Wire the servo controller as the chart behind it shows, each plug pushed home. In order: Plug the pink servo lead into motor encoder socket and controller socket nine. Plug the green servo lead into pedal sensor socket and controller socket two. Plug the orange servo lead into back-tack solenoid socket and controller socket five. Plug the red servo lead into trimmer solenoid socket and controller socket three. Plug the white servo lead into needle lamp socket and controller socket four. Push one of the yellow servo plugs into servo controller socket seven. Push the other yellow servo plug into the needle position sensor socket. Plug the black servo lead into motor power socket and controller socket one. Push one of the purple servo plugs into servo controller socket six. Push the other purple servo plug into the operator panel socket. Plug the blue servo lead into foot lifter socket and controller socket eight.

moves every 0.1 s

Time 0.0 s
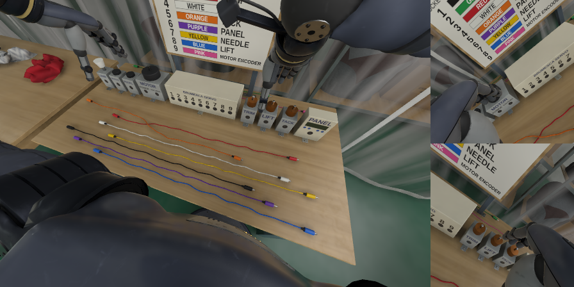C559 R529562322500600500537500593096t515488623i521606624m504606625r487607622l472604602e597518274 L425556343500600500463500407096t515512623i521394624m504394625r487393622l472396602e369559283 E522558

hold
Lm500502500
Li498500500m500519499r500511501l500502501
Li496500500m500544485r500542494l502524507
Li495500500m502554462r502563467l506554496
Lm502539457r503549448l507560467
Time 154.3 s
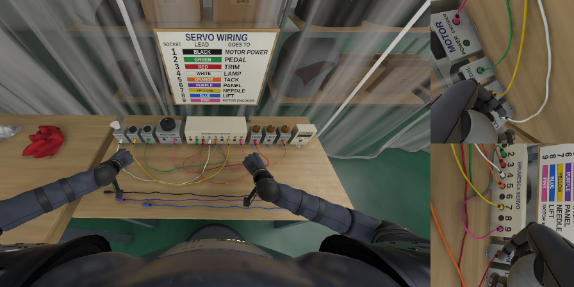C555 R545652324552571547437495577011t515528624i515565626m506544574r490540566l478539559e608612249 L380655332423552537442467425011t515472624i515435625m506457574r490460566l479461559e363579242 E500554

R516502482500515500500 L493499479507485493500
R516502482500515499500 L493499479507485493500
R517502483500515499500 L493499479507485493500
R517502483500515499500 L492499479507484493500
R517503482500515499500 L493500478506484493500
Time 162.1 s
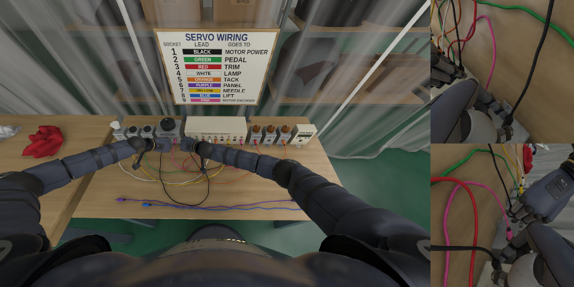C555 R462665362497570571400494502003t514533625i516558626m507545566r490542559l479541553e556609294 L425666363471564571409458501002t515466624i516441625m507455566r490458558l478459553e377587274 E500554

R500500502 L500499500498500500500
R500500503500502500500 L499499501497500500500
R500500503 L499498502
R499500502500502500500 L500498502498500500500
R499499503 L500499501497500500500
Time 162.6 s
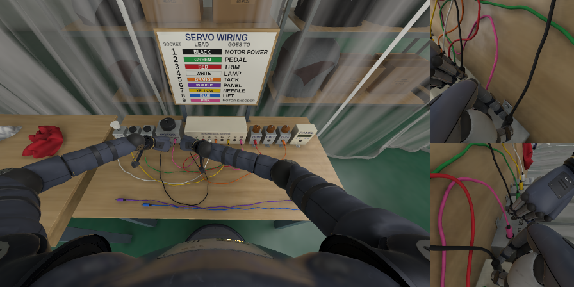C555 R462665364499571571400494505003t514533625i516558626m507545566r490542559l479541553e554609294 L425666364471567569409458503002t515466624i516441625m507455566r490458558l478459553e377586276 E500554

R500500503500501500500 L499498502
R500500505 L499499504498499500500
R500500505 L500500505
R500499505 L500499506t499495499r500501501l500500501
L500499504
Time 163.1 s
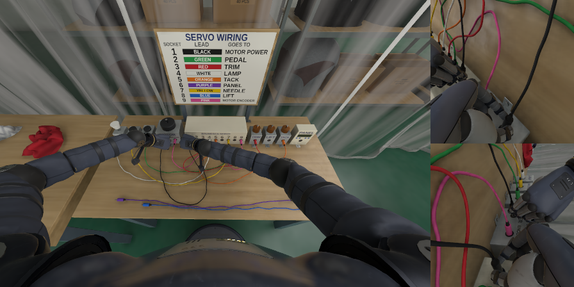C555 R462665366500571571400494506003t515533625i516558626m507545566r490542559l479541553e553609295 L424665366470569566409458503002t515465624i516441625m507455566r490458559l478459554e378586278 E500554

Rt500508498i501492498r500500501
Rt499509497i501491497 Lt499495498i501506498
Rt499508498i501492498 Lt499493498i501507498r500499499l501500499
Rt500511497i501490497r500500499 Lt499490497i501510497m500500499
Rt501517494i503484494m500500499 Lt500483494i503516494
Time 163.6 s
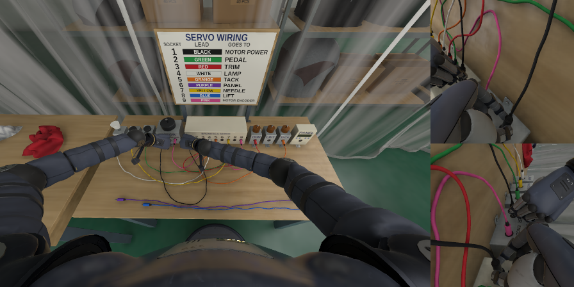C555 R462665366500571571400494506003t514533625i516557626m507545566r490542559l479540554e553609295 L425665366471569566409458503002t514465624i516441625m507455566r490458559l479459553e379586279 E500554

R501501502t502524491i504477490r500501498l500501499 Lt502476490i505523489m500500498r499499498l500500499
Rt503526489i505475488m500500498l500501498 L500501502i504523489
R501501502t503527489i504474487m500500498r500501498 Lt502476490i505524490m500500498l500499498
R502501504 L501500504i504523490r500500499
R502501506i505474488m500500498 L501500505t502476490
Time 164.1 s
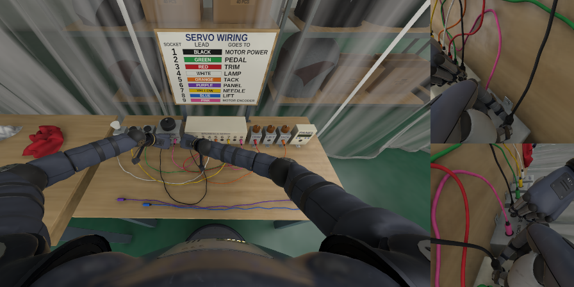C555 R462665367500571571400494506001t513534624i516556626m507545564r490543557l478541552e553608295 L425665367471569566409458503000t514464624i516442625m507455563r490457557l478458551e379586279 E500554

R503502508 L501500507
R503502509 L501501509
R503503510 L501501510
R504503512 L501502511
R504503514 L501502512
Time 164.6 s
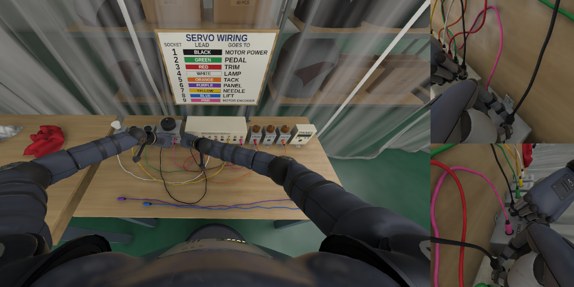C555 R462666369499571571400494505001t514534624i516556626m507545563r490543557l478541551e552608297 L425665369470569566409458503000t515464624i518442625m507455563r490457556l478458551e380586282 E500554

R505503515 L501501514
R506504515500501499500
L501502510
R505504511
hold
L500502509
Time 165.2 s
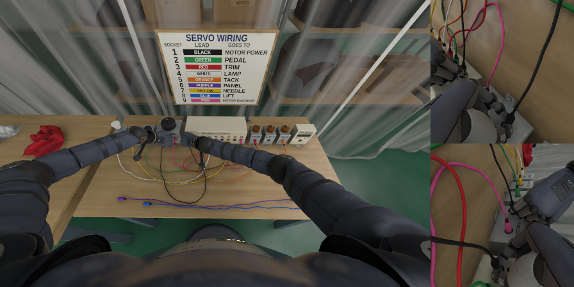C555 R462665370500571570400494505001t514535624i516556626m507545563r490543557l478541551e551607298 L425665371470569566409458503000t515463624i518442625m507455563r490457556l478458551e381586283 E500554

hold
R505504510t502520493i503480492 L500502508t500482493i501518492
R503503506t501507498i501493498 L500502506t500494498i500506498
R501500501t500499500i500501500 L501501503t500501500i500499500
R501494498t500498500i500502500 L503496500501500500500t500502500i501498500
R502487495500502500500t500497500i500502500 L504491496501499500500t500503500i501497500
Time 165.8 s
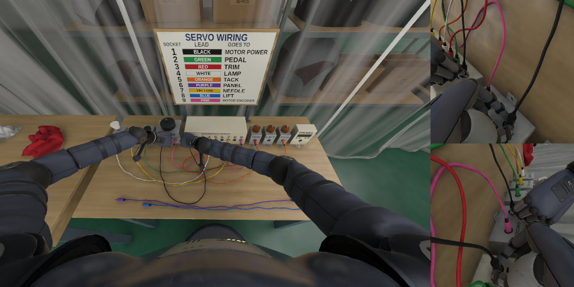C555 R462664368500571570400495506004t515533624i516559626m507545563r490543557l478541551e552607296 L425664369470568567409458503002t515465624i518441625m507455563r490457556l478458551e380586280 E500554

R502478489500504500500t500496500i500503499e511501499 L507483490501497499500t500504500i500496500
R504472482500506500500t500495500i499507499m500499505r500500503l500499502e513503497 L506476485501494499500t500505500i498495500m500501505r500501502l500502504
R516474478500510500500m500499504r500498506l500498506e520510489 L503476480502491498500m500500506r500502507l500501503
R530483474500514500500t501499500i499503500m500499507r500499503e526517480 L498481476503487497500t500503501i498498500m499500506l501502506
R541492473500516500500m500500504r500497504l500500503e529520475 L494490475504485497500m499500506r500501503l501501504
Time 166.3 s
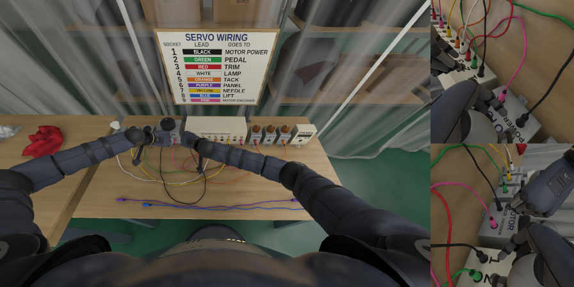C555 R470653358511571569402495521012t515528624i515566625m507543568r490541561l478539556e562611291 L427653361463567564409461489010t515471624i517435625m507456569r490459562l478460555e374584273 E500554

R546498473500517500500r500498503l501500502e529519472 L491497475505484497500i499499500m500501504r500500502l500500503
R547501473500517499500m500500502r500499503e527517471 L488501475505484497500m500500503r500500502l500500502
R546502473500517499500r500500502e525514471 L487501475505484496500i499500500m500500502r500500502
R546503473500517499500m500500502l500500501e524512471 L486501474504484496500r500500502
R546502473500517499500m499500502r500501501e523509471 L486501474504484497500l500500501
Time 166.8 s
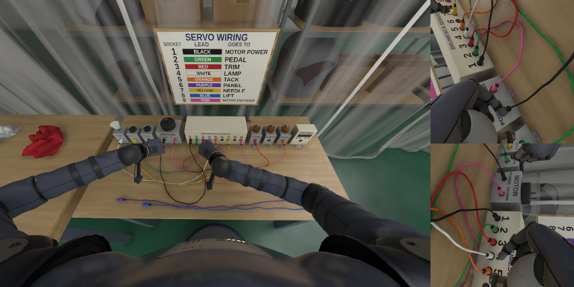C555 R496652343532571563414495550011t515528624i515566625m507543571r490540565l479539559e577620276 L420653346450565557414469459011t515472625i515434625m506457574r490460565l479461559e369586259 E500554

R547502473500517499500m499500502e523507471 L487501475505484497500
R547502474500517499500m500500502e522505471 L487501475505484497500
R546503474500517499500e521503472 L487501474504484497500
R546502473500517499500e521501473 L487501475504483497500
R546502473500517499500e522499473 L487501475505483497500
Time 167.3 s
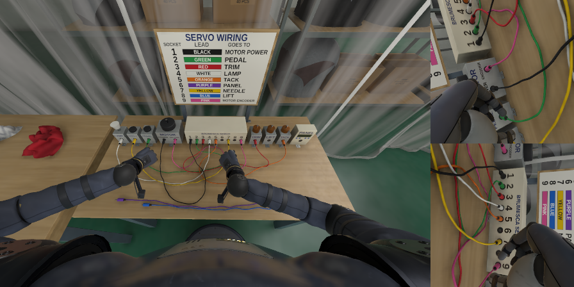C555 R522653328550571550433495574011t515528624i515566625m507543574r491541566l479539559e590622260 L412653332438564545429479433011t515472625i515434625m506457574r490460566l478461560e366586249 E500554

R546503474500517499500e521497473 L486501475505484497500
R547503474500517499500e521495474 L486501475504484497500
R547502474500517499500 L487501475504484497500
R547502474500516499500 L486501475504484497500
R547503474500516499500 L486501475504484497500e497495493
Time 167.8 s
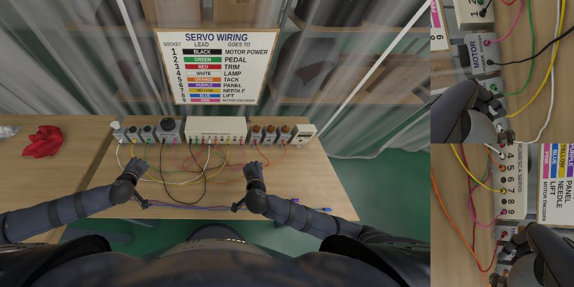C555 R545653315562571534457494590011t515528624i515566625m507543574r490541566l479539559e602618246 L404654319431565532449488415011t515472625i515434625m506457574r490460566l478461560e364584242 E500554

R547504474500516499500 L486501474504484497500
R547506475499516500500 L486503474504483497500
R547509476499515500500e523479482 L485506474504483497500
R547511476500514499500e523476484 L485509474504484497500
R544512478500512499500 L485512474504485497500
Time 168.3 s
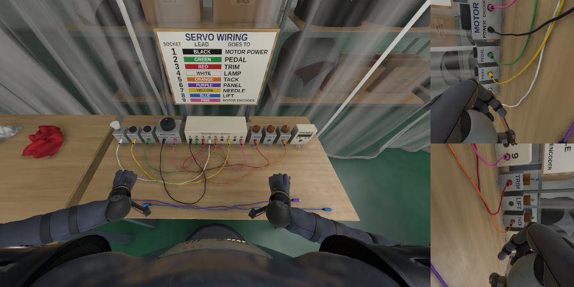C555 R573657299569571514486495599011t515528624i515566625m507543574r490541566l479539559e615607234 L395656303428569514480499402011t515472625i515434625m506457574r490460566l478461560e363582238 E500554

R541512480500511499500 L486514475504486498500
R534511483500509500500 L488513479503489498500
R526508488500507500500 L491511484502492499500
R514505494 L495506492501495499500
R504502498
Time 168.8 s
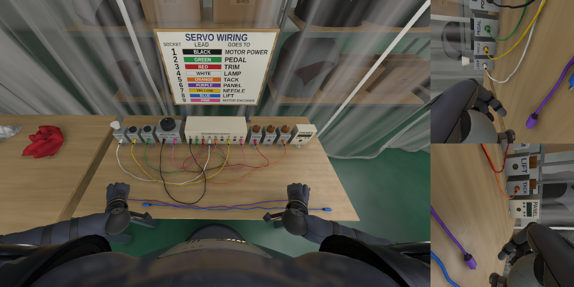C555 R590662291571571504500494600011t515528624i515566625m507543574r491541566l479539559e622598229 L390662293429571505499505400011t515472625i515434625m506457574r490460566l478461560e364583235 E500554

hold
L500500500
hold
hold
R499509500 L499509499
R497518501 L498518499
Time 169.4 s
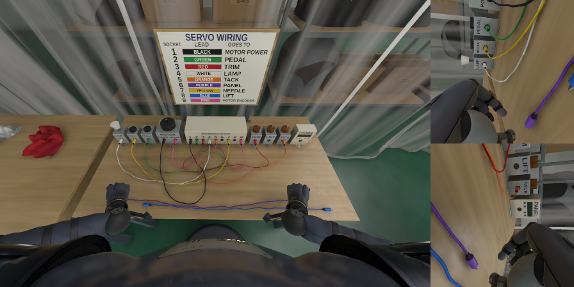C555 R589663290571571504500495600011t515528624i515566625m507543574r491541566l479539559e621599229 L389664293429571504499505400011t515472625i515434625m506457574r490460566l478461560e364584234 E500554

R497522501 L499522500
R498522501 L499521500
R499518500 L500518499
R500513500500499500500 L500513499
R501507500 L500507500
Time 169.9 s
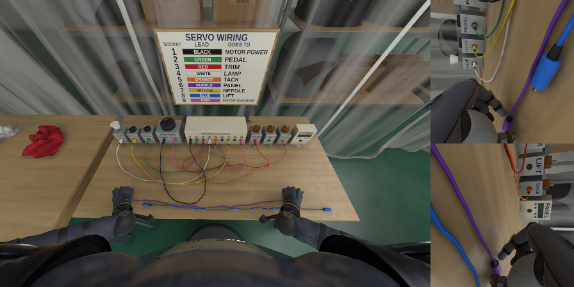C555 R589674291571570504500494600011t514528624i515566625m507543574r490541566l479539559e617604228 L389674292429571504499505400011t514472625i515434625m506457574r490460566l478461560e367591233 E500554

R500503499
hold
Lt504501500
Rt503503500i500496500 Lt503495500i500504500
R500501500t503504500i500495500 Li500505500
Ri501494500 L499501500i501506500
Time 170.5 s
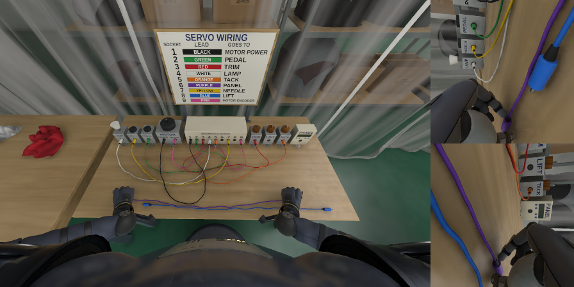C555 R588674291571570504500495600008t513530624i515563626m507543574r491541566l479539559e617604228 L389674293429571504499505400008t512470625i515436626m506457574r490460566l478461560e367591234 E500554

Rt503505500i501494500 Lt503494500i501506500
Ri501494500 Lt503494500i501507500
Rt502504500i501493499 Lt502495500i501508500
R501499499t502500500i501492499 L499500499t502498500i501505499
R501491499499499500500t502503499i501493498e506493504 L500492499499501500500t502494498i501508497m500500499r500500499l501500499
